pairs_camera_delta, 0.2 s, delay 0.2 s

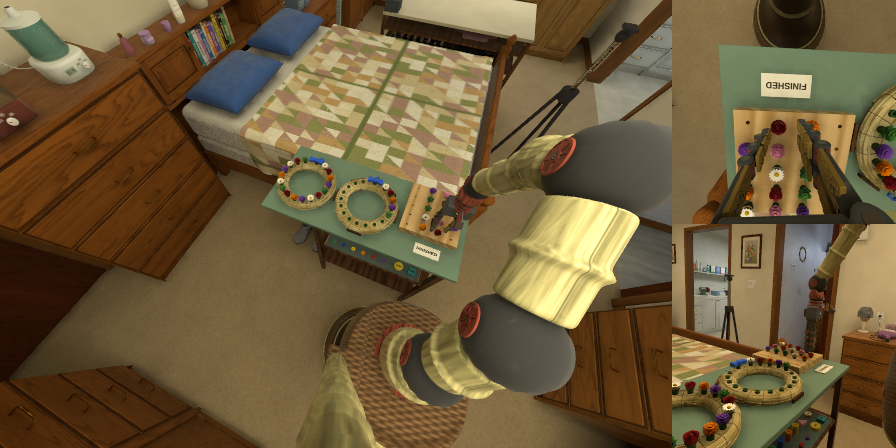R 421 12 903, -1 45 89, -95 -28 13, 42. Base. Camera 1718, 0 -45 -89

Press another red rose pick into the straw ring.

position x=+9 y=+8 z=+10 rotation rx=-0.5 ry=+0.5 rz=+0.0 | base forward=+0 left=+0 turn_left=+0.0
